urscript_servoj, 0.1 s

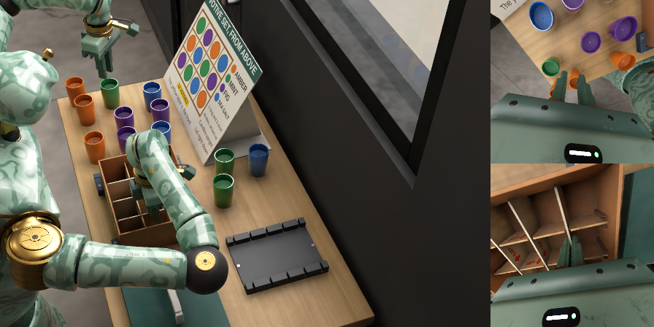R joints 107 34 -72 130 -134 131 56, 445 -115 49, -1 0 -100, -15 -99 0, 2. L joints 147 62 -96 117 161 -129 55, 488 284 170, -1 0 -100, -75 -66 1, 20. Torso joints 78. Base. Camera 132 -1102 1258, 34 61 -71, 88 -47 2
servoj([1.8672, 0.6021, -1.2617, 2.2643, -2.3327, 2.2908, 0.9702]) # right
rq_move(251) # right
servoj([2.5717, 1.0805, -1.6819, 2.0398, 2.8137, -2.2579, 0.9645]) # left
rq_move(208) # left
set_torso([0.078])
set_base([0.000, 0.000, 0.0000])

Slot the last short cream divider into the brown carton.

servoj([1.8649, 0.6023, -1.2664, 2.2712, -2.3399, 2.2887, 0.9771]) # right
rq_move(219) # right
